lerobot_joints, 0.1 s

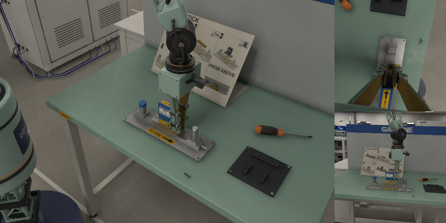R joints 10 41 118 1 20 37, 692 -119 948, 1 0 -100, -74 -67 -1, 15. Torso joints 221. Camera 498 -928 1692, 14 76 -63, 98 -18 0
{"j1.pos": 10.3, "j2.pos": 41.0, "j3.pos": 118.1, "j4.pos": 0.6, "j5.pos": 20.5, "j6.pos": 37.1, "grip.pos": 9, "t1.pos": 220.7}

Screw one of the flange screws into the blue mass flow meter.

{"j1.pos": 10.7, "j2.pos": 41.6, "j3.pos": 116.1, "j4.pos": 0.1, "j5.pos": 22.3, "j6.pos": 37.4, "grip.pos": 8, "t1.pos": 220.6}
